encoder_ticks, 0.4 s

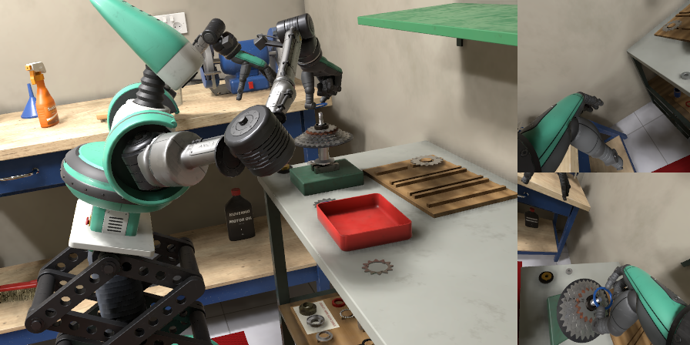R joints 127 54 -71 111 101 -80 18, 509 -104 1009, 0 2 -100, 71 70 1, 21, tips 17 21 106, 17 71 108, 6 44 66, -10 41 58, -21 41 53. L joints 82 82 -21 129 88 -98 42, 453 298 985, 0 -1 -100, -100 0 0, 96, tips 15 12 123, 21 -106 124, 4 -106 125, -13 -107 122, -28 -104 102. Torso joints 90. Base. Camera 109 -1364 1315, 18 93 -32, 97 -22 -12
3496,2662,1236,3312,3199,1143,2253,21,17,21,106,17,71,108,6,44,66,-10,41,58,-21,41,53,2986,2986,1814,3518,3046,937,2529,96,15,12,123,21,-106,124,4,-106,125,-13,-107,122,-28,-104,102,90,0,0,2048

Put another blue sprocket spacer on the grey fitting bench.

3510,2647,1249,3288,3211,1120,2251,18,16,22,105,17,67,106,6,44,68,-10,41,60,-21,41,54,2986,2987,1814,3518,3047,938,2529,96,15,12,123,21,-106,124,4,-106,125,-13,-107,122,-28,-104,102,90,0,0,2048
